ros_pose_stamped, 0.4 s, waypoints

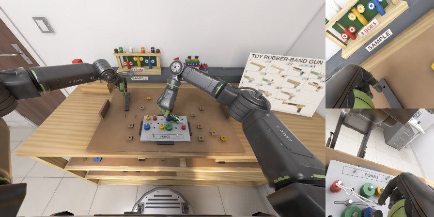R 464 -28 71, 1 1 -100, -88 48 -1, 5, tips 17 30 106, 19 56 107, 7 44 64, -10 42 57, -22 42 52. L 627 230 87, 0 0 -100, -100 -2 0, 19, tips 15 -23 124, 15 -71 125, 7 -44 75, -10 -40 66, -22 -40 59. Base. Head 0 46. Camera 105 1 492, 69 0 -72, 0 -100 0
right_pose: {position: {x: 0.4643, y: -0.0283, z: 0.0713}, orientation: {x: -0.512, y: 0.859, z: 0.001, w: 0.007}}
right_gripper: {position: 0.0049}
right_thumb: {thumb_x: 0.0173, thumb_y: 0.0302, thumb_z: 0.1061}
right_index: {index_x: 0.0187, index_y: 0.0557, index_z: 0.1074}
right_middle: {middle_x: 0.0068, middle_y: 0.0444, middle_z: 0.0640}
right_ring: {ring_x: -0.0105, ring_y: 0.0423, ring_z: 0.0573}
right_little: {little_x: -0.0218, little_y: 0.0415, little_z: 0.0519}
left_pose: {position: {x: 0.6266, y: 0.2303, z: 0.0869}, orientation: {x: 0.715, y: -0.699, z: -0.003, w: 0.001}}
left_gripper: {position: 0.0192}
left_thumb: {thumb_x: 0.0151, thumb_y: -0.0230, thumb_z: 0.1240}
left_index: {index_x: 0.0152, index_y: -0.0708, index_z: 0.1253}
left_middle: {middle_x: 0.0065, middle_y: -0.0436, middle_z: 0.0745}
left_ring: {ring_x: -0.0099, ring_y: -0.0398, ring_z: 0.0659}
left_little: {little_x: -0.0216, little_y: -0.0395, little_z: 0.0590}
base: {forward: 0.0000, left: 0.0000, turn_left: 0.000}
head: {pan: 0.002, tilt: 0.802}

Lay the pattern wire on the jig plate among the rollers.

right_pose: {position: {x: 0.4431, y: -0.0086, z: 0.0563}, orientation: {x: -0.693, y: 0.721, z: 0.007, w: 0.013}}
right_gripper: {position: 0.0016}
right_thumb: {thumb_x: 0.0181, thumb_y: 0.0307, thumb_z: 0.1047}
right_index: {index_x: 0.0191, index_y: 0.0525, index_z: 0.1058}
right_middle: {middle_x: 0.0068, middle_y: 0.0439, middle_z: 0.0642}
right_ring: {ring_x: -0.0106, ring_y: 0.0426, ring_z: 0.0572}
right_little: {little_x: -0.0213, little_y: 0.0410, little_z: 0.0521}
left_pose: {position: {x: 0.6264, y: 0.2308, z: 0.0868}, orientation: {x: 0.715, y: -0.699, z: -0.003, w: 0.001}}
left_gripper: {position: 0.0191}
left_thumb: {thumb_x: 0.0152, thumb_y: -0.0229, thumb_z: 0.1240}
left_index: {index_x: 0.0151, index_y: -0.0703, index_z: 0.1250}
left_middle: {middle_x: 0.0065, middle_y: -0.0436, middle_z: 0.0746}
left_ring: {ring_x: -0.0099, ring_y: -0.0397, ring_z: 0.0653}
left_little: {little_x: -0.0214, little_y: -0.0395, little_z: 0.0583}
base: {forward: 0.0000, left: 0.0001, turn_left: 0.000}
